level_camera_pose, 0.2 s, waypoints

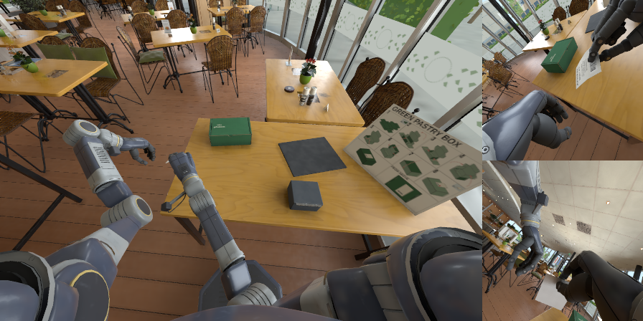R -264 503 403, -46 53 71, -29 -85 45, 0, tips 15 44 123, 16 54 124, 7 45 63, -10 43 56, -22 41 51. L -404 550 436, 3 100 -8, -60 -5 -80, 15, tips 15 -32 124, 21 -62 125, 4 -62 125, -12 -63 122, -28 -65 109. Base. Head -3 52. Camera 696, 0 78 62, 100 0 0
R434626351454553571471415545000t500500500i500500500m500500500r500500500l500500500 L399637359503600492440495420015t500500500i500500500m500500500r500500500l500500500 B500500500 E500500

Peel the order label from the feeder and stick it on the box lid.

R434626351454553571471415545001t500508497i502492497l501499501 Li500500499 B499500500
